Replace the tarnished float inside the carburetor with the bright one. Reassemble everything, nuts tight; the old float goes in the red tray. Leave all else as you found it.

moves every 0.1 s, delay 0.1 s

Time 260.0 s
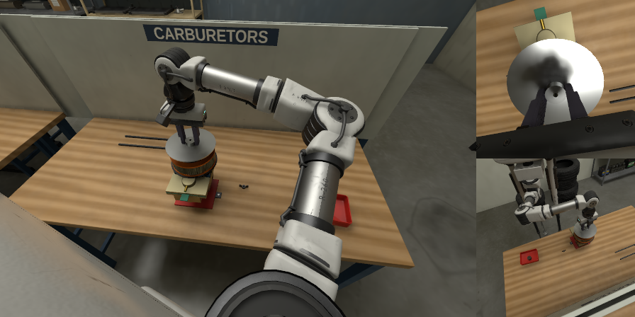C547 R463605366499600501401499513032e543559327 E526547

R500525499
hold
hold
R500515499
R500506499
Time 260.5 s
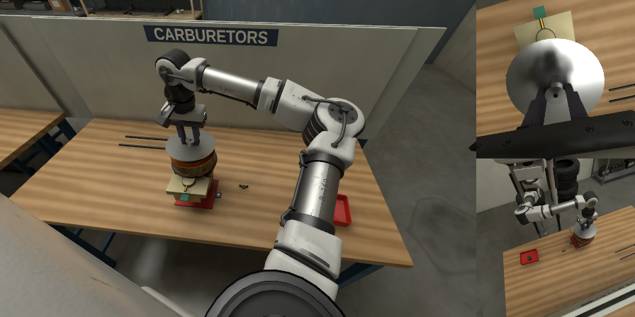C547 R463605366499600502401499513031e543559328 E526547

R500500498
R499495498
R499494498
hold
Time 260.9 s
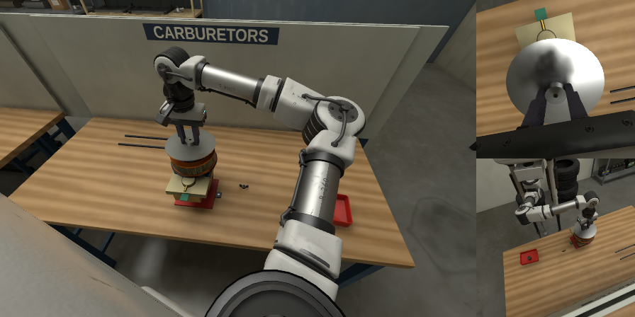C547 R463604364500600500401500513031e543558327 E526547

hold
hold
R500502500503500499500
R500504500506500499500
R501506500505500499500
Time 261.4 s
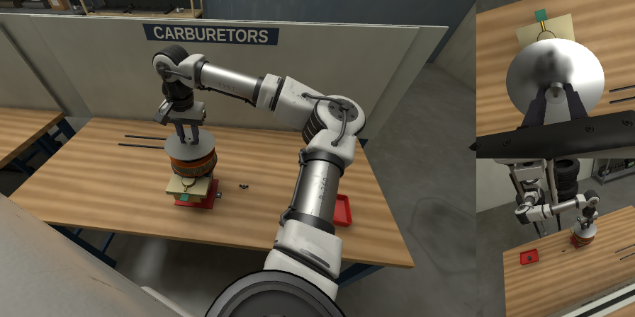C547 R463604364500600501401500513031e543558327 E526547

R501506500
R500504500
hold
hold
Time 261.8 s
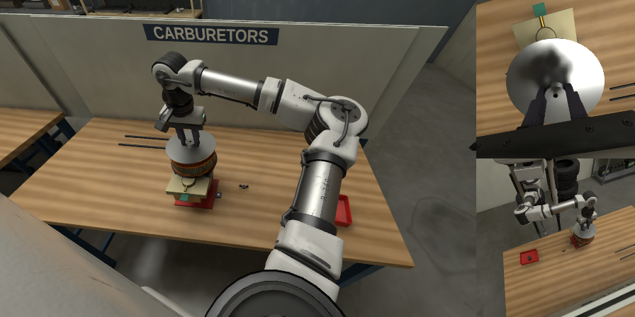C547 R463606364501600506401500513031e544558326 E526547

R500505500
R500510500
R500514500
R500512500
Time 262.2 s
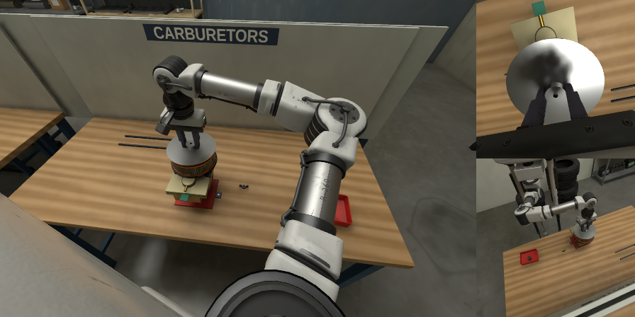C547 R463610365501600506401500513031e544560326 E526547

R500508500
hold
hold
R500501500500500500517
hold
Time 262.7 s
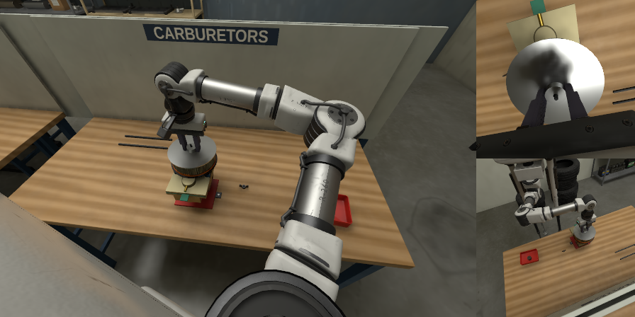C547 R463611365502600506401501513031e544560327 E526547

hold
hold
hold
hold
R500494500499500501500
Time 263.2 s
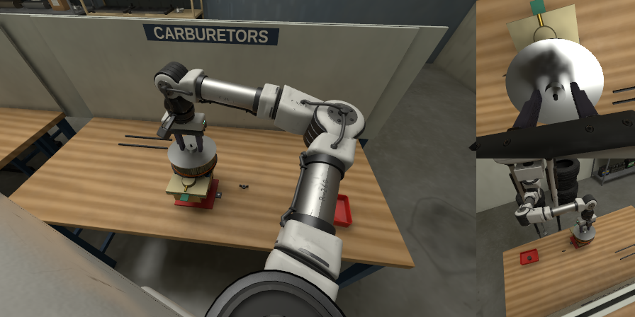C547 R463611365501600506401501513048e544560327 E526547

R500483499496500501500
R506471498495500501500
R516464497
R531471497
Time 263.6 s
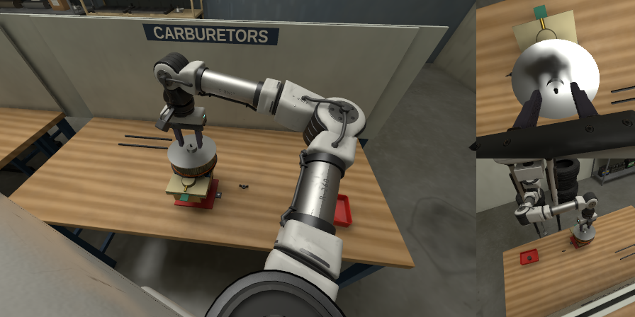C547 R464604364500600501401500513048e545557325 E526547

R545489496
R554506495499500500500
R556514495
R553519495
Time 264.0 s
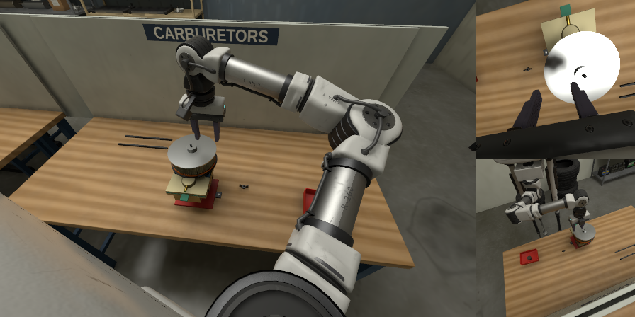C547 R480599362500600500401500513048e556557319 E526547

R549527495
R541537497
R531547498
R519553499
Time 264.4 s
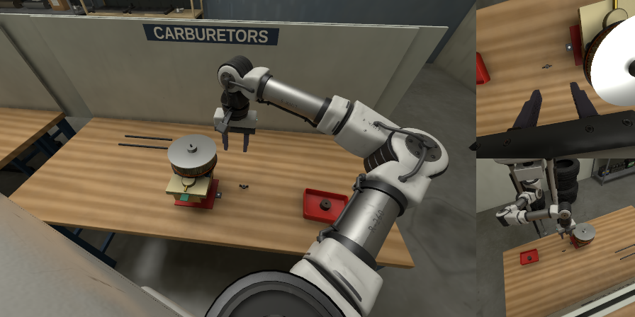C547 R499610360500600500401500513048e571564308 E526547

R510556499
R504557500
R501557500
R500551500e499529500
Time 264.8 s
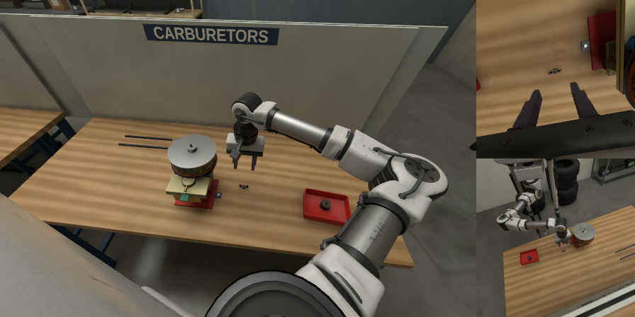C547 R505635360500600500401500513048e575578304 E526547

R500541500
R500526501
R500512500
hold
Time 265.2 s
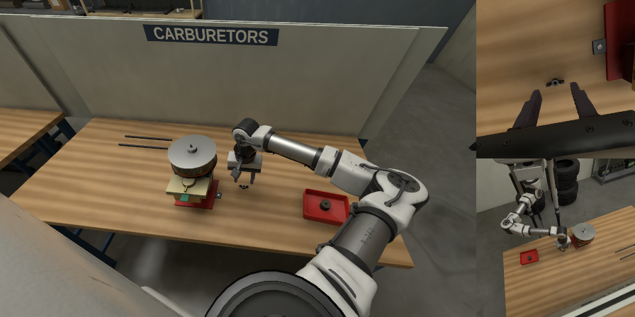C547 R505650359500600499401500513048e575585304 E526547

hold
hold
R501510501
R501519501
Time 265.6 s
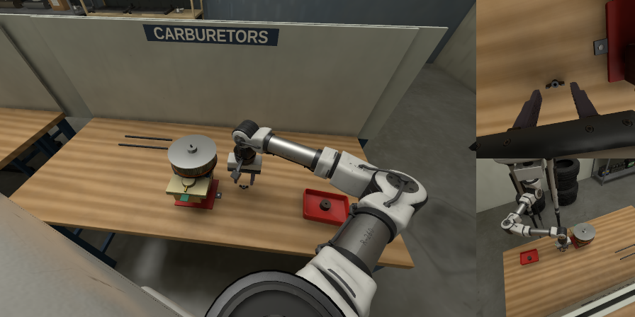C547 R505651359500600500401500513048e575586304 E526547

R501521501500501500500
R500515500
R500509500
R500505500
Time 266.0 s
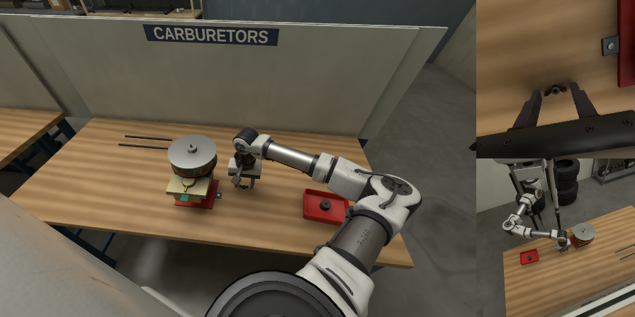C547 R505658360500600500401500514048e575589304 E526547

hold
hold
R500500500500500500460
R500500500500500500460
R500500500500500500460
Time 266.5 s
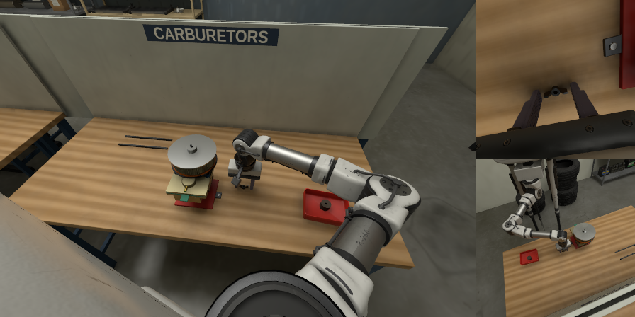C547 R505659360500600500401500514046e574590304 E526547

R500500500500500500462
hold
hold
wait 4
R500485500
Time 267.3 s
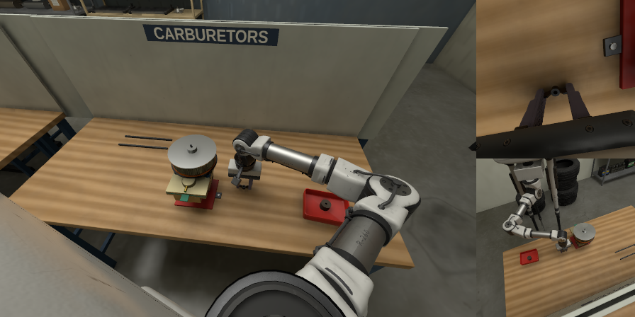C547 R505659360500600500401500514035e574590304 E526547

R500469500
R500453499
R499446499e500475502
R499442500e500474502
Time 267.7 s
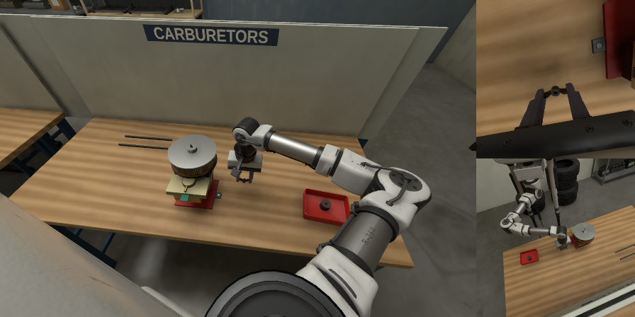C547 R505645360500600500401500514035e575584304 E526547

R497442500
R493443500
R486444501
R477448502
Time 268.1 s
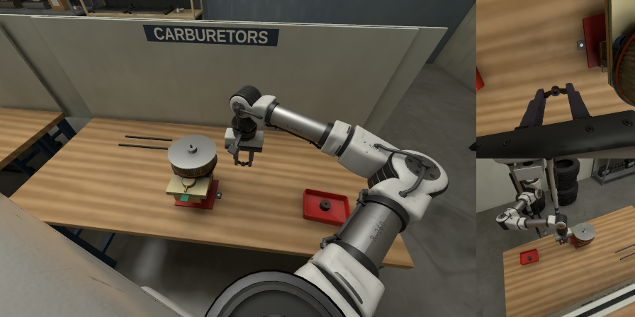C547 R502619360500600500401500514035e573570306 E526547

R469452503
R461459504500499500500
R455464505
R450470505
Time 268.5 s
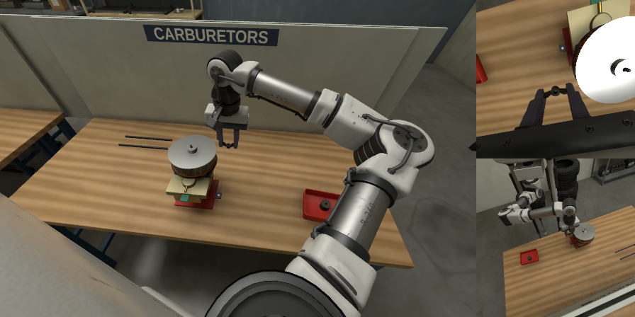C547 R487601362500600500401500513035e562559315 E526547

R448475505
R447484505
R451494505
R466510504
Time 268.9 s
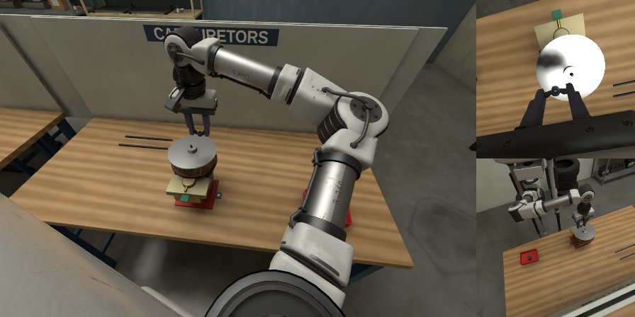C547 R469594364500600500401501513035e549554323 E526547

R484520502
R496518501
hold
hold
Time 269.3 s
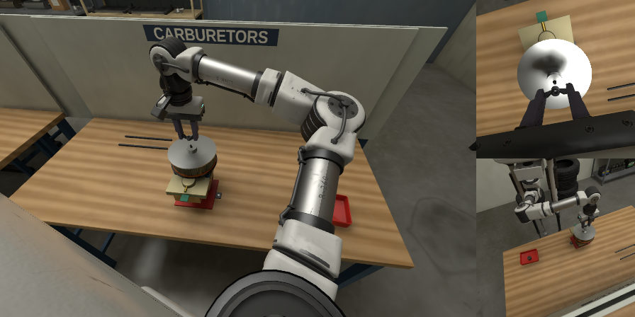C547 R462600365500600500401500513035e542556327 E526547

hold
R501506500
R501512500
R501513500
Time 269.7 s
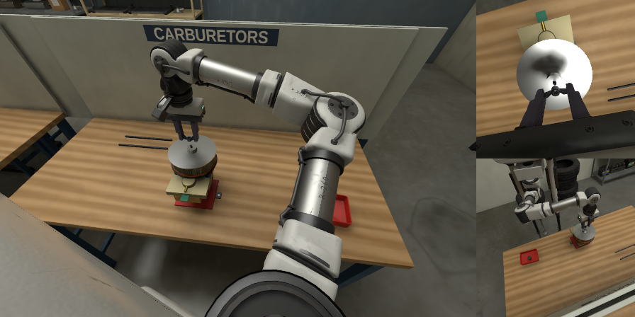C547 R462601365500600500401500513035e542556327 E526547

R500510500
R500507500
R500506500
R500505500
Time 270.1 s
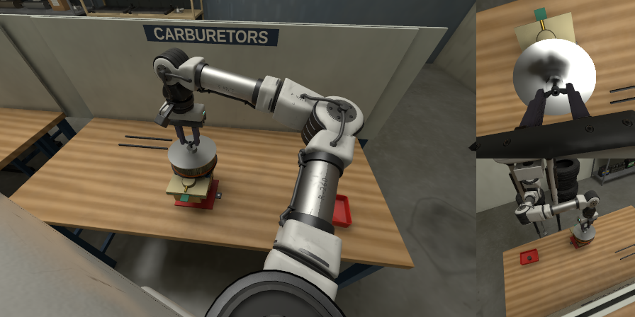C547 R462606365500600500401500513035e543559327 E526547

R500505500
hold
hold
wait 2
R500501500500524500500
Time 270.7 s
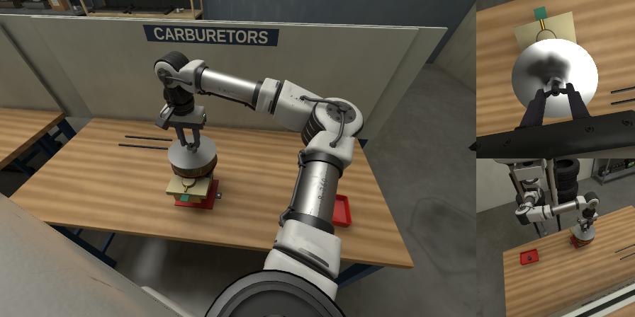C547 R463607365500600500401500513035e543559327 E526547

R500501500500547501500
R500501500499559501500
R499501500499555501521
R499501500500536501500
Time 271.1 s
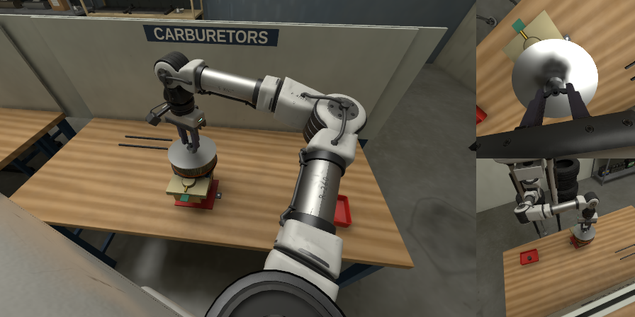C547 R463607365500600500420500560035e543556326 E526547

R499501500500515500500
hold
hold
hold
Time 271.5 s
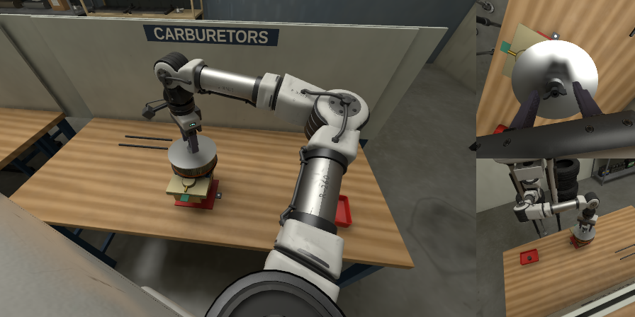C547 R462607365501600500444500583056e543555326 E526547

R501499501
R507498504
R515497506
R520497499
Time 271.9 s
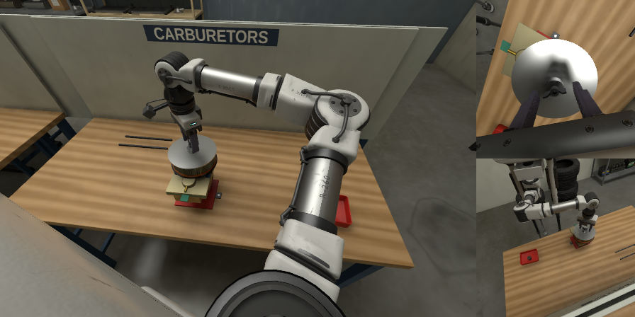C547 R464607366500600500444500583056e545555325 E526547

R519498490
R518499484
R515500482
R506500479
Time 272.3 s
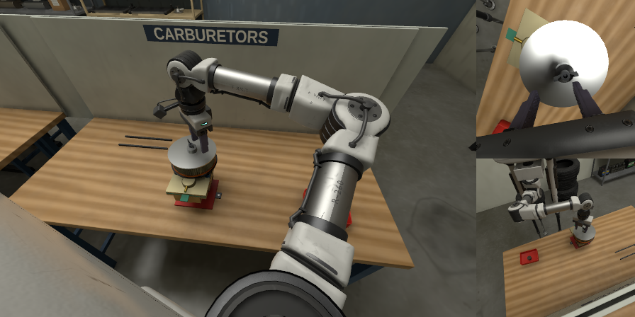C547 R472606361500600500444500583056e552554320 E526547

R496500477
R485500479
R478501485
R474501495
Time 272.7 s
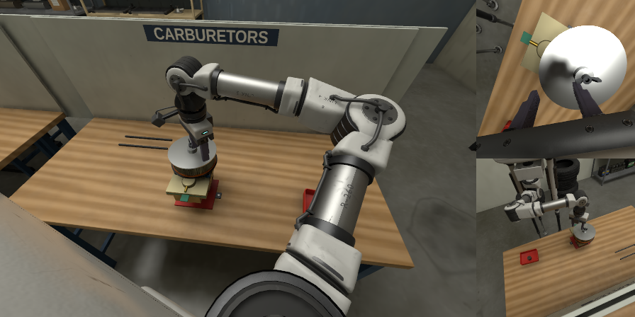C547 R471606354500600500444500583056e553553320 E526547

R477500506
R486500516
R495500522
R508500524
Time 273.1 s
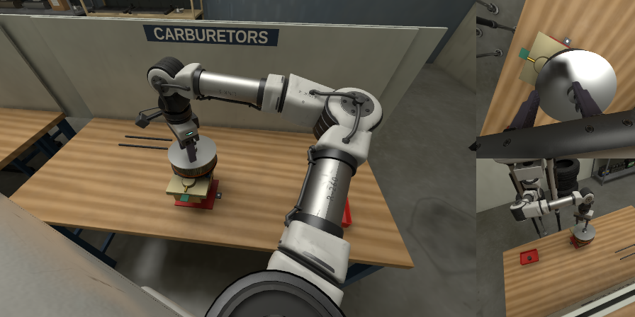C547 R462606356501600500444500583055e545553324 E526547

R518500521
R525500512
R526500501
R520500489
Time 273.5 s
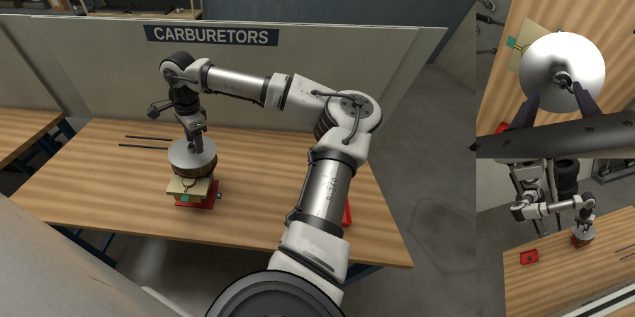C547 R468606363500600500444500583056e548554323 E526547

R511500481
R499501476
R488500477
R478500483
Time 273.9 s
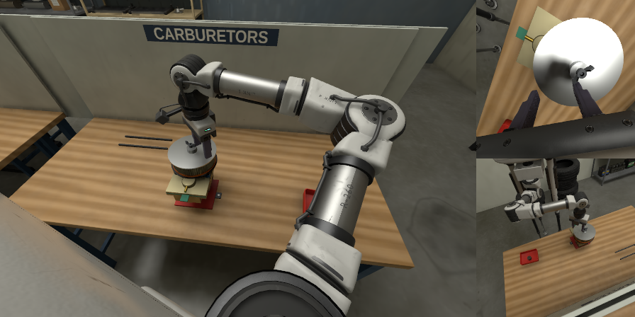C547 R472606357500600500444500583056e554554319 E526547

R474500492
R476500504
R483500514
R494500521
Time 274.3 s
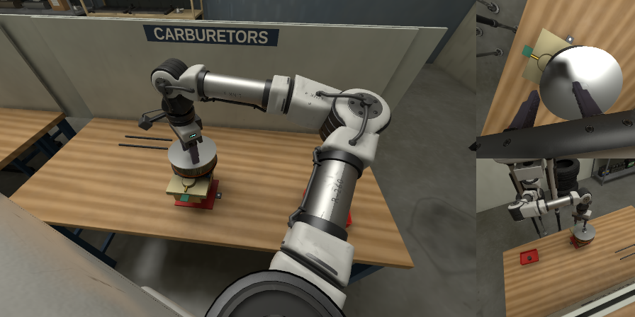C547 R463606354501600500444500583055e546553324 E526547

R504500524
R516500521
R523500514
R526500503
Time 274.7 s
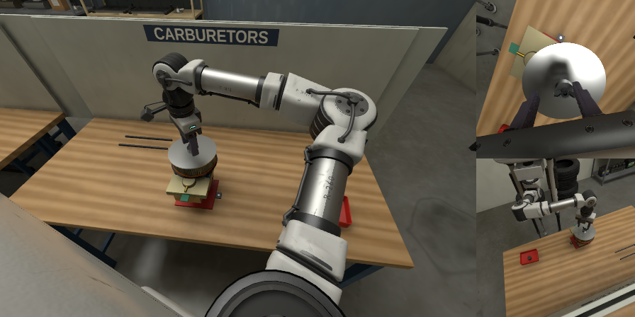C547 R464606361500600500443500582056e545554324 E526547

R522500492
R513501483
R503501477e509502494
R491500477
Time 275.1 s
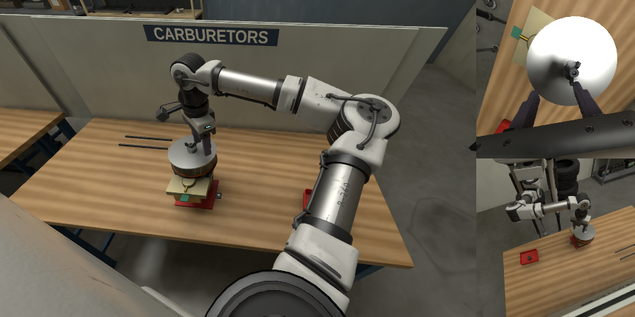C547 R473606360500600500444500583056e553554320 E526547

R481500481
R475500490
R474500500
R481500512
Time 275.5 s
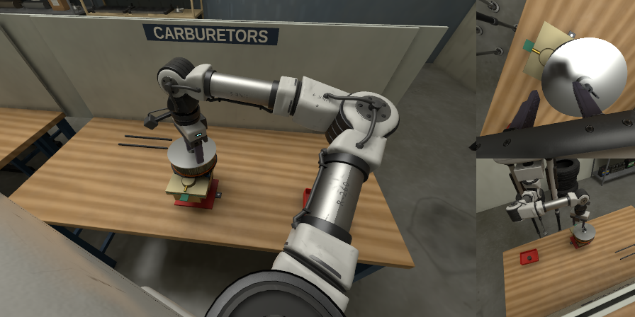C547 R465606352500600500444500583056e548553323 E526547

R490500520
R502500523
R513500522
R522500516
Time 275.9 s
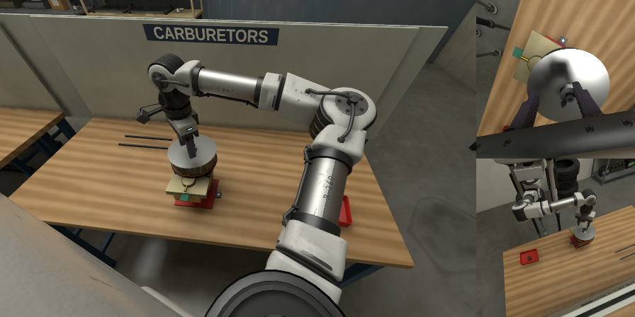C547 R462606359500600500443500582055e545553325 E526547

R527500507
R523500495
R516500485
R505500478
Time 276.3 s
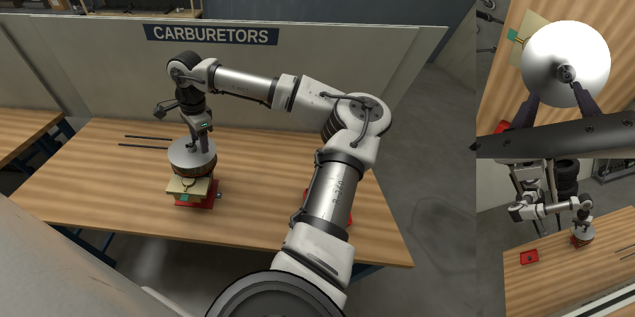C547 R471606362500600500444500583056e551554321 E526547

R494501476
R482501480
R475500487
R474500498
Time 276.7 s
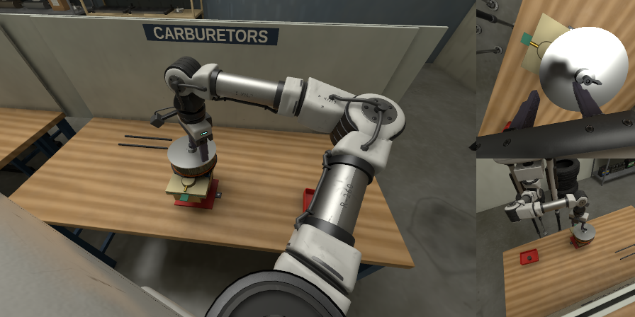C547 R470606354500600500444500583056e553553320 E526547

R480500509
R491500517
R500500521
R498500518
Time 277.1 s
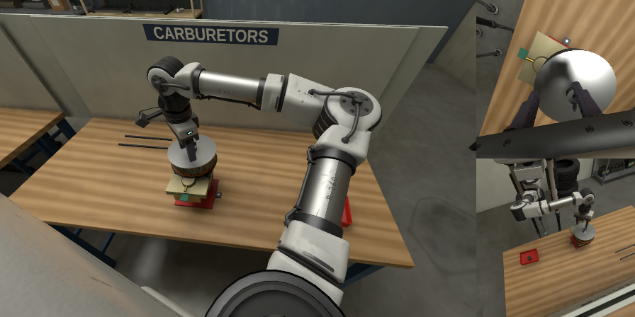C547 R462606356501600500444501583055e545553324 E526547

R492500514
R495500513
R504501514
R507501510
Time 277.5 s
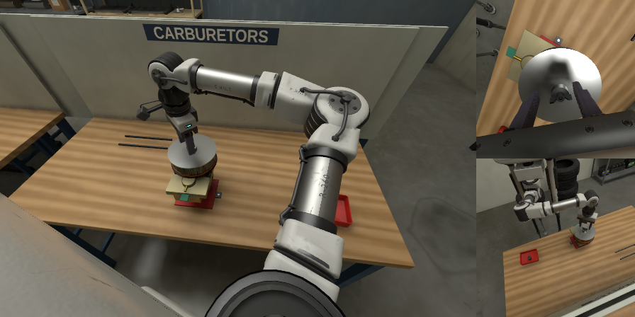C547 R461606363501600500444500583056e542554326 E526547

R504500504
hold
hold
R500502499
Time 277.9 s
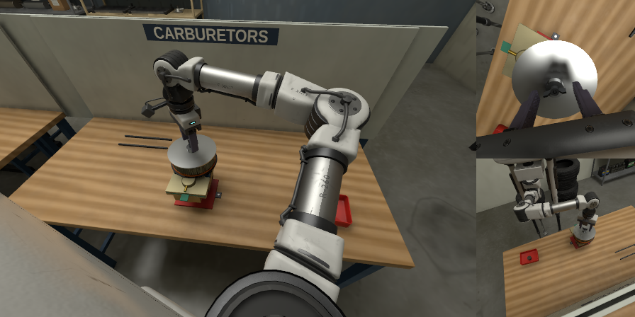C547 R462606365500600500444500583056e543554326 E526547

R500504499500500500460
R500503500500500500460
R500501500500500500460
R500500500500500500460
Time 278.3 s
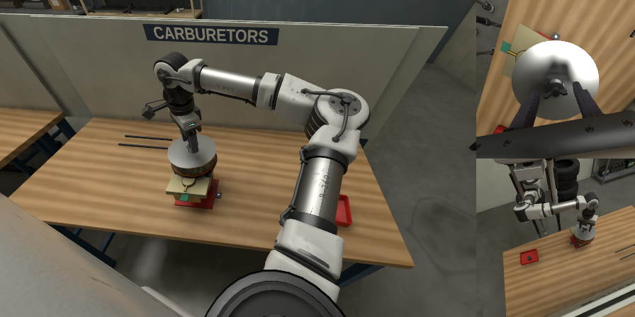C547 R462607364500600500443500583053e543554326 E526547

R500500500500500500461
hold
R500500500500504501500
R500500500500521501500
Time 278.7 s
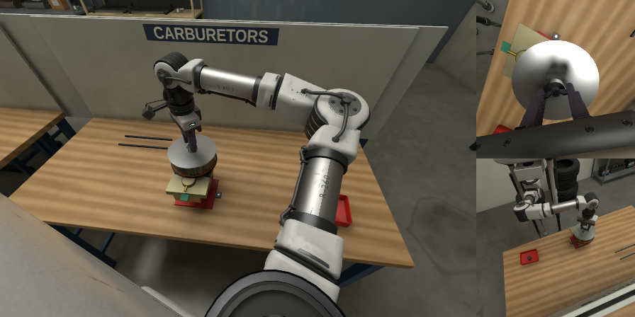C547 R462607364500600500443500582035e543554326 E526547

R499500500500540500500
R499500500500551500500
R499500500500553500500
R500500500500554500500
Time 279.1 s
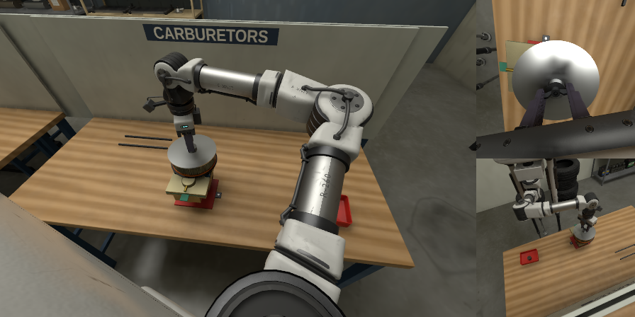C547 R462607364500600500496500600035e542550324 E526547

R499500500499554501500
R499500500499554501500e501501500
R499500500499553501500e500505502
R499500500499553501500
